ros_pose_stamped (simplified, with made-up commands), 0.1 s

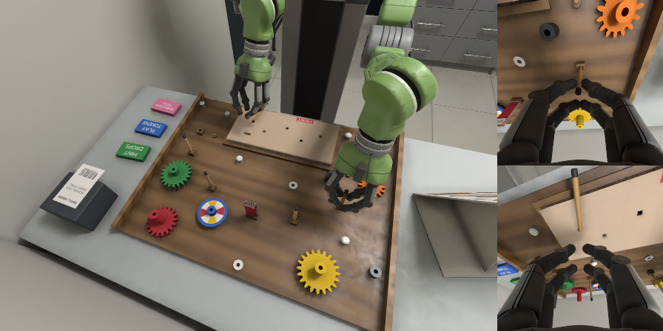R 377 -105 98, 36 -9 -93, 26 97 0, 10, tips 18 -14 149, 18 12 148, -18 13 149, -18 -13 149. L 566 192 88, 26 -3 -97, 13 99 0, 4, tips 18 8 147, 18 -12 147, -18 -7 146, -18 7 146. Base. Camera 838 122 596, -48 -26 -84, -35 93 -9
right_pose: {position: {x: 0.3766, y: -0.1045, z: 0.0982}, orientation: {x: 0.128, y: 0.974, z: -0.024, w: 0.188}}
right_gripper: {position: 0.0100}
right_thumb: {thumb_x: 0.0184, thumb_y: -0.0140, thumb_z: 0.1489}
right_index: {index_x: 0.0184, index_y: 0.0120, index_z: 0.1485}
right_middle: {middle_x: -0.0184, middle_y: 0.0128, middle_z: 0.1489}
right_ring: {ring_x: -0.0184, ring_y: -0.0128, ring_z: 0.1489}
left_pose: {position: {x: 0.5659, y: 0.1921, z: 0.0883}, orientation: {x: 0.066, y: 0.989, z: -0.009, w: 0.131}}
left_gripper: {position: 0.0039}
left_thumb: {thumb_x: 0.0184, thumb_y: 0.0079, thumb_z: 0.1475}
left_index: {index_x: 0.0184, index_y: -0.0120, index_z: 0.1474}
left_middle: {middle_x: -0.0184, middle_y: -0.0067, middle_z: 0.1458}
left_ring: {ring_x: -0.0184, ring_y: 0.0068, ring_z: 0.1458}
base: {forward: 0.0000, left: 0.0000, turn_left: 0.000}

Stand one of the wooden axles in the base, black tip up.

right_pose: {position: {x: 0.3766, y: -0.1046, z: 0.0982}, orientation: {x: 0.128, y: 0.974, z: -0.024, w: 0.188}}
right_gripper: {position: 0.1103}
right_thumb: {thumb_x: 0.0184, thumb_y: -0.0685, thumb_z: 0.1488}
right_index: {index_x: 0.0184, index_y: 0.0673, index_z: 0.1485}
right_middle: {middle_x: -0.0184, middle_y: 0.0658, middle_z: 0.1492}
right_ring: {ring_x: -0.0184, ring_y: -0.0658, ring_z: 0.1492}
left_pose: {position: {x: 0.5660, y: 0.1920, z: 0.0881}, orientation: {x: 0.066, y: 0.989, z: -0.009, w: 0.131}}
left_gripper: {position: 0.0000}
left_thumb: {thumb_x: 0.0184, thumb_y: 0.0029, thumb_z: 0.1450}
left_index: {index_x: 0.0184, index_y: -0.0049, index_z: 0.1450}
left_middle: {middle_x: -0.0184, middle_y: -0.0044, middle_z: 0.1447}
left_ring: {ring_x: -0.0184, ring_y: 0.0044, ring_z: 0.1447}
base: {forward: -0.0001, left: 0.0001, turn_left: 0.000}
